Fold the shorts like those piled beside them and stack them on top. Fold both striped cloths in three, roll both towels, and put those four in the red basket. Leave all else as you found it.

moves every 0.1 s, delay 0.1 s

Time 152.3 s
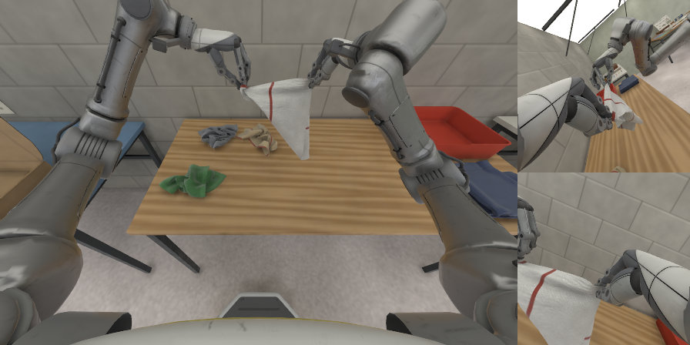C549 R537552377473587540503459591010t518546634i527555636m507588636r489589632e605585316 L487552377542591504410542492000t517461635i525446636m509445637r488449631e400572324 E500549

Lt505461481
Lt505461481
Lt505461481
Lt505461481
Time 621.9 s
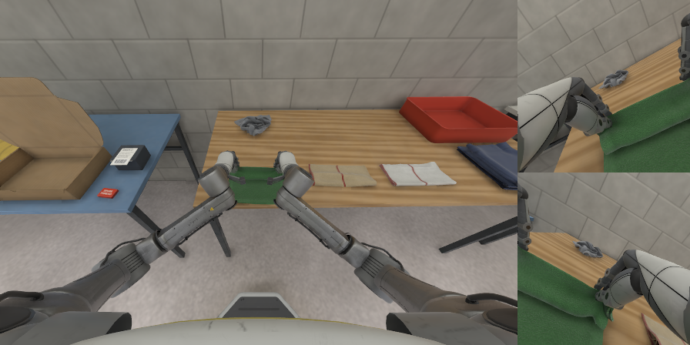C549 R520643382485587547503453588001t517540634i527555636m506560638r488553632e583639274 L473643382514588546504546411000t517458634i525444636m507442637r489449631e407635277 E500549

R502499506517503500500t505537482 L499499506517498499500t504465482
R501500503515502500500t505536482 L499500503515498500500t504465483
R501501496512502500500t505536482 L499502496512498500500t504465483
R502501491511502501500t505536482e493507480 L499501491510498499500t504465483
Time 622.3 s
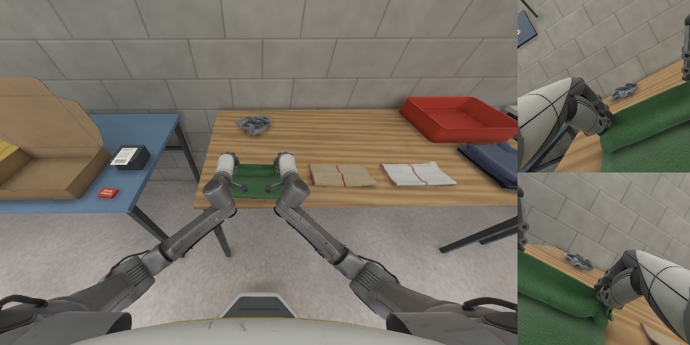C549 R520642385487575565506435576001t517541634i527556636m506560638r488553632e578644267 L473642385512575565507565424000t517458634i525444636m507441638r489449631e411640269 E500549

R502502489510501501500t505536482e494506480 L499501488510499499500t504465483
R501501489509501501500t505536482e493506481 L499501489509499500500t504465483
R501502489509502500500t505536483 L499502489509498500500t504465483
R501502491508501500500t505536483 L499502491508499500500t504465483i495522490
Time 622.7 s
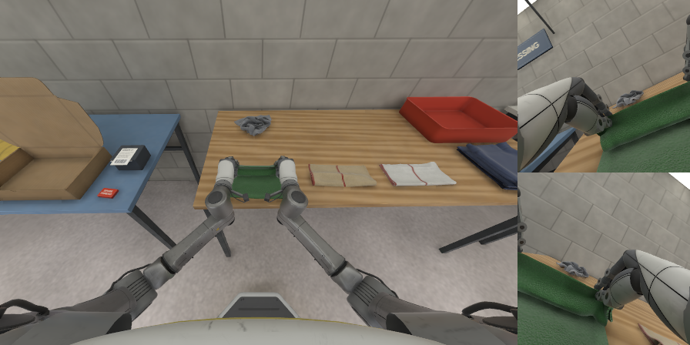C549 R520643382487565575508425566001t517541634i527556636m506560638r488553632e575647258 L473643381511565575509575434000t517458634i525443636m507441638r489449631e414644261 E500549

Rt505536483 Lt504465483
Rt505536483 Lt504465483m499515492
Rt505536482 Lt504465483
Rt505536482 Lt505465483m498516492
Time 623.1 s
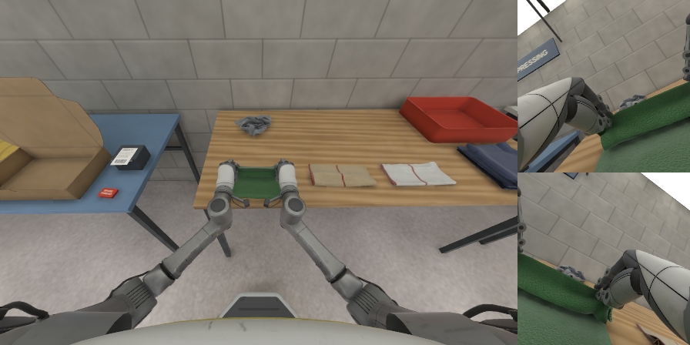C549 R520643380488560579508421561001t517541634i527556636m506561638r488553632e574648255 L473643379511560579509579439000t517458634i526444636m508441638r489449631e414645258 E500549

Rt505536482 Lt505464482
Rt505536482 Lt505464482i494522490
Rt505536482 Lt505464482
R502500498501501500500t505536482 L499500499501499500500t505464482
R502501495503501500500t505536482 L499501496503499500500t505463482
R501501493504501500500t505536482 L499502493504499499500t505463482
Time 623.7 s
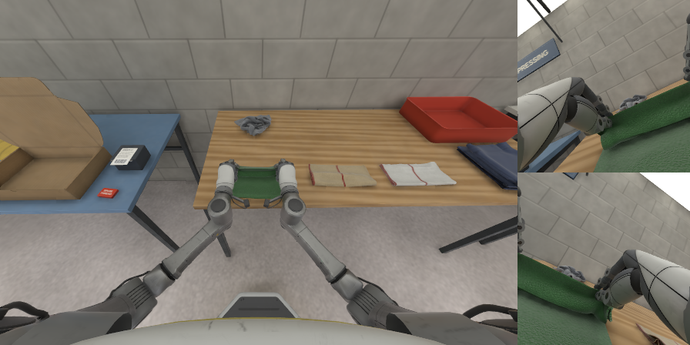C549 R520643379488559580508420560001t517541634i527556636m506561638r488553632e574648254 L473643379510559580509580440000t517458635i525444636m509442638r489449631e415645258 E500549

R501502493505501501500t505536483 L499502492504499500500t505463482
R501502493505501501500t505536483 L499502493505499500500t505463482i494522490
R502503493505501500500t505536482 L499502494505499500500t505463481m496517491
R502502493504501500500t505536482 L499502493t505463481
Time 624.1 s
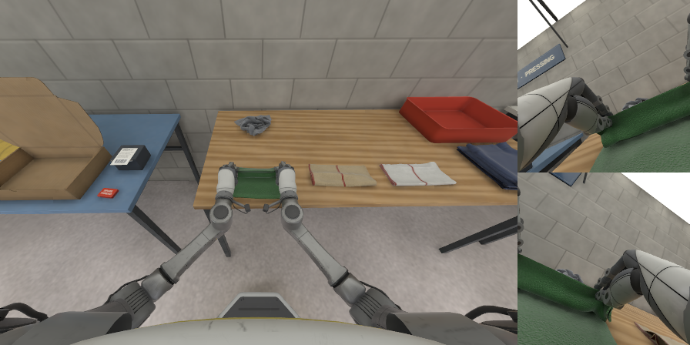C549 R520644377489553584509417554001t517541634i527556636m506561638r488553632e576648252 L473644376509553584510583446000t517458635i526445636m509441638r489449631e414645255 E500549

R501502492501500500500t505536482 L499503492t505462481
R501502492499500500500t505536483 L499503492499500500500t505462481
R501502492498500500500t505536483 L499502492498500500500t505462481
R501502492498500500500t505536482 L499502492498500500500t505462481i493522489
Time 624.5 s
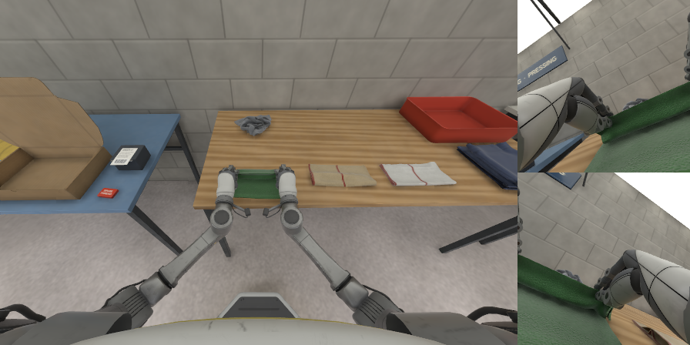C549 R520645374489552584509416553001t517541634i527556636m506561638r488553632e577648250 L473645374509553584510584446000t517458635i527445636m509441638r489449631e413646253 E500549

R501502492497500500500t505536482 L499502492498500500500t505462481
R501502492497500500500t505536482 L499503493496501500500t505462481
R501503493495499500500t505536482 L500503493494501500500t505463481
R501503494493499500500t505536482e499501496 L500502494494501500500t505463482
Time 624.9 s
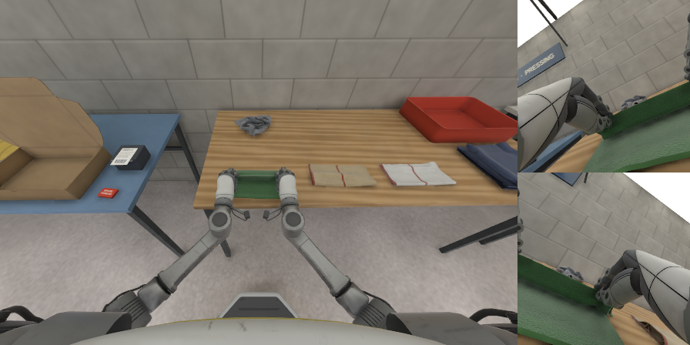C549 R520647371489556582509418557001t517541634i527556636m506561638r488553632e576649247 L473647371510557582510581442000t517457635i526444636m509441638r489449631e413646250 E500549

R501503495493499500500t505536482e498501497 L500502494493501500500t505463482
R501503494493500499500t505536482e497501497 L499503494493501500500t505463481
R501503494493500499500t505536482e498500497 L499504494493500500500t505463481
R500503494494499500500t505536482e499500499 L500503495494500501500t505463481e503501497
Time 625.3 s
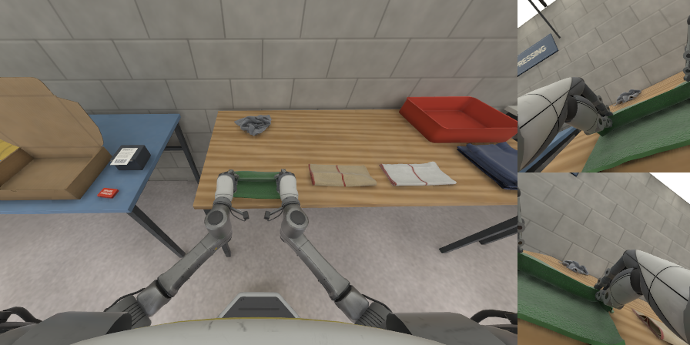C549 R520648368488564576508425565001t517541634i527556636m506561638r488553632e575649245 L473648368512564576509575435000t517457635i526444636m509441638r489449631e414647248 E500549

Rt505536482 Lt505463481
R501500498499500500500t505536482 L500499498t505463481
Rt505536482 L500499499500500500500t505463481
Rt505536482 Lt505463481
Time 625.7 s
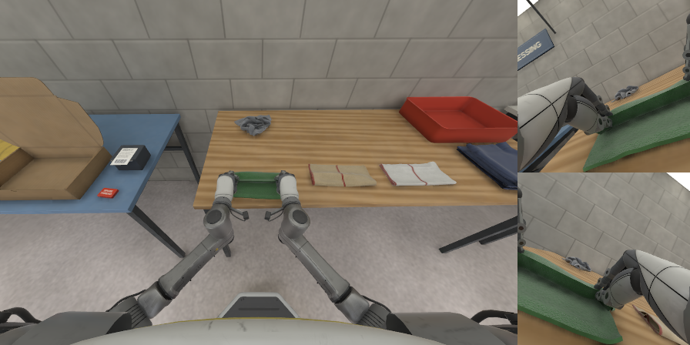C549 R520649367487567573507427568001t517541634i527556636m506560638r488553632e575649244 L473649367511568573508572431000t517457635i526444636m509441638r489449631e415647247 E500549

R500499500t504533484i493479490m500485491r500500499 L500498500t504466484i494521491m496516492r500499500
R499498500499500500500t502518493i497495498m500494495r500507500 L501495502499500500500t502482492i497507496m497505495r500491501
R499497500t499498499i499509500m500506497r500518502 L501494503t499503498i499492499m499490499r500487500
R499496500t498489500i500514499m499510497r500513500 L501495502t498513499i500485499m501488499r500485500
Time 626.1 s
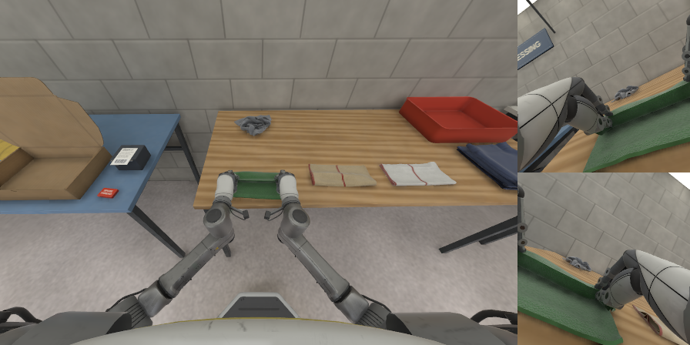C549 R520649368487568572507428569003t517541634i526558637m507562638r488557632e575649244 L473648368511568572508572431000t517457634i526443637m506442637r489444632e415647247 E500549

R500496501t498486500i499512498m500509498r501509499 L500497501t497516500i499485499m500487499r500491499
R500496501t498488500i499511498m500507499r500506498 L500497501r500491500
R500497501t499496500i499504500m500502500 L501497502t499504500i499497500m500497499
R500497501t500501500r500503500 L501496502t500499501i500501500
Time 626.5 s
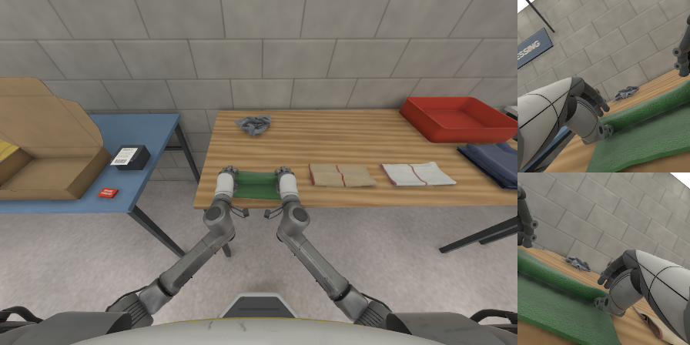C549 R520648368487568572507428569029t515528634i525572635m507573635r489571631e575649245 L473647369511568572508572431029t515472634i525426635m506428635r489430631e415647249 E500549

R500497499i500498500 L500497498m500501500r500499500
R500498493i500499500 L500498492t500499500i500501500
R500498488i500499500 L500498488
R500497486498500500500 L500497487498500500500
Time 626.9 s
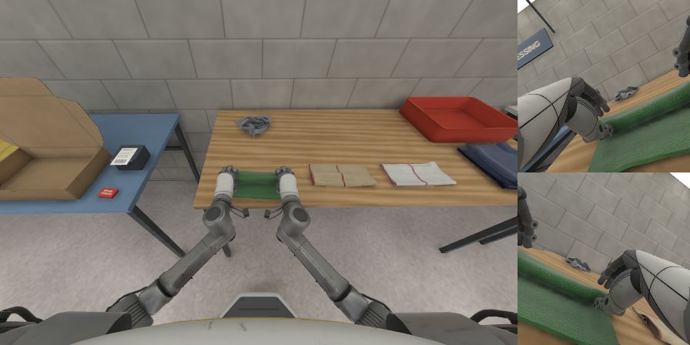C549 R520647367487568572507428569026t515530634i525572635m507572635r489573631e575649245 L474647367511568572508572431026t515470634i525428635m506428635r489428631e415647248 E500549

R501493490494499500500 L500494489494501500500
R501488496490499500500 L500487495490502500500
R500483502486498499500 L500482502486502500500
R500480507484498499500 L500480508484502501500e490489540
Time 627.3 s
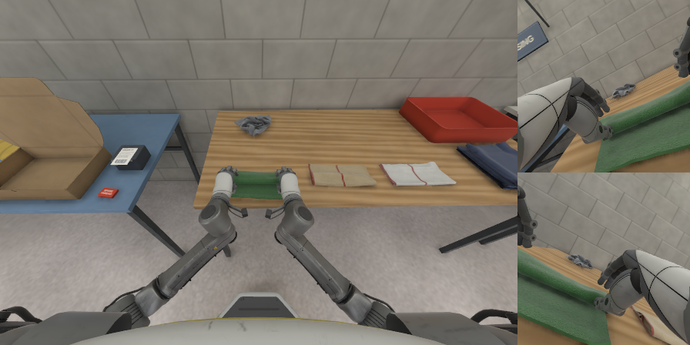C549 R520644364486575565506435576026t515530634i525571635m507572635r489572631e577649245 L473644365513575565507564424026t515471634i525428635m506428635r489428631e413646249 E500549

R499483507486498499500 L501483508486502501500
R499490504492499499500 L500490504492501501500
hold
hold
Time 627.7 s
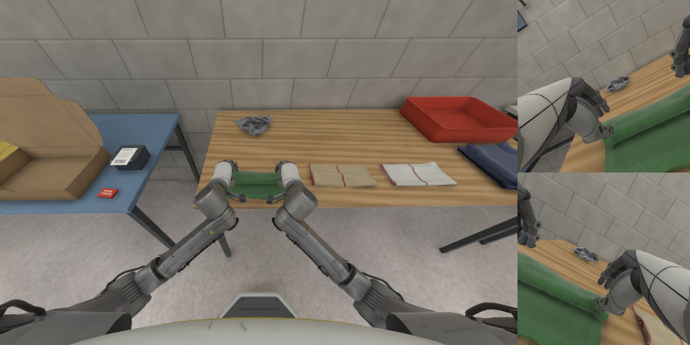C549 R520640365486584552504448585026t515530634i525571635m507572635r489572631e579646257 L474639366513585551505551414026t515471634i525428635m506428635r489428631e410643260 E500549

hold
R500500505493499500500t499496500i500504500m500503500r500504500 L501500506493501500500t499504500i500496500m500496500r500496500
R499502511486498500500m500504500e503490532 L502502512487502500500
R499502514483497499500i500504500 L502502515483502501500
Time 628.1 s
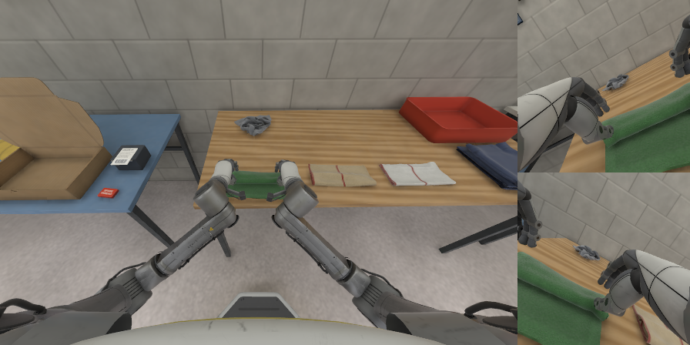C549 R519640367485587547503453588029t515528634i525573635m507574635r489574631e579646260 L474639368514587546504546411030t515473634i525426635m506426635r489426631e410642264 E500549

R499502513483497499500 L501503514483502501500
R500501511484498499500 L500501512483503501500m500499500
R500501511484498499500 L499502512484503500500
R500502511484498499500 L500502512484502500500
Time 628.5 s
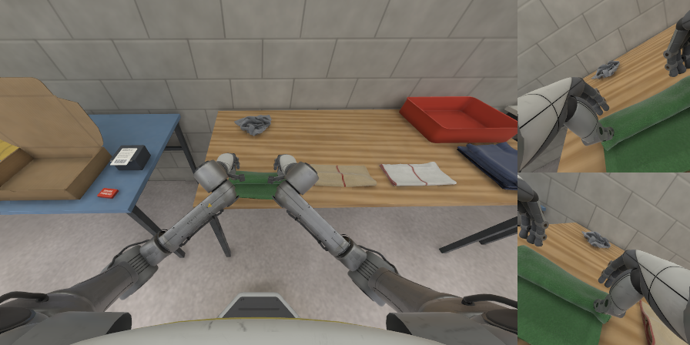C549 R519642371485596524499476597034t514526634i525576635m507576635r489576631e579641274 L474641372514596523501524403034t514475634i525424635m506424635r489424631e411637277 E500549

R500502512483498499500 L500503513484502501500
R500503512483497499500 L500503513483502501500
R500503512484497499500 L500504513483502501500e505481531
R500503511484498499500 L500504512484502501500
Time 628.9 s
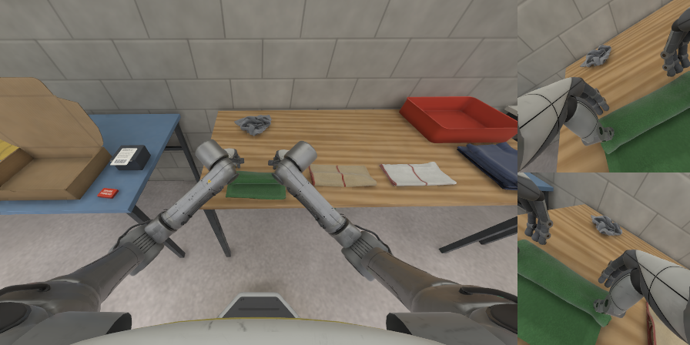C549 R519644375486599500495500600034t514526634i525576635m507576635r489576631e576635286 L474643377514599499498500400035t514475634i525424635m506424635r489424631e413631289 E500549

R500503510484498499500 L499504512484502501500
R500503511484498500500 L500504511484502500500
R500505510485498500500 L500504510485502500500
R500506506491499500500 L500506506491501500500
